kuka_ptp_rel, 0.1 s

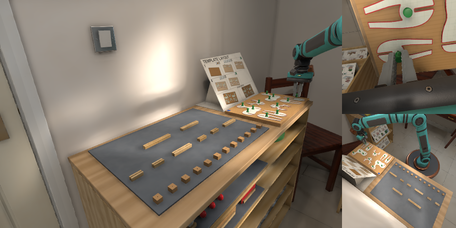R joints 41 21 85 0 74 28, 657 -527 48, 0 0 -100, 94 35 0, 11. Base. Camera 47 574 377, 83 -43 -35, -48 -88 -6

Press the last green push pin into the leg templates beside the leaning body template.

PTP_REL {A1 -0.01, A2 0.08, A3 0.13, A4 0.00, A5 -0.20, A6 0.01}
GRIP(0.0)
